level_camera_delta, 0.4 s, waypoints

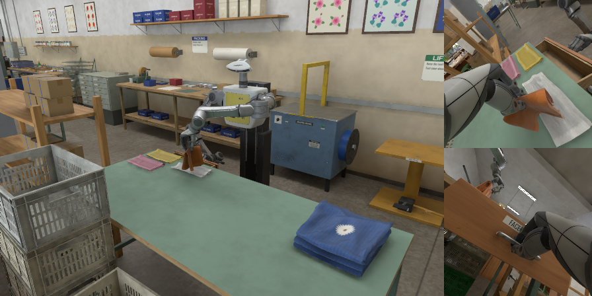R -178 907 2190, -59 42 -69, -27 -91 -32, 0, tips 18 45 134, 24 54 135, 7 50 134, -11 54 132. L -204 631 1782, 0 100 1, 77 0 -64, 4, tips 16 -34 135, 27 -53 135, 5 -56 137, -11 -52 131. Base. Camera 1600, 0 33 94, 100 1 0

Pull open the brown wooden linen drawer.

R525498529500501500500t504528487i495480490m498493496r500494497 L501499501500500500496t505464485i492518492m500512493r500500500 B500500500
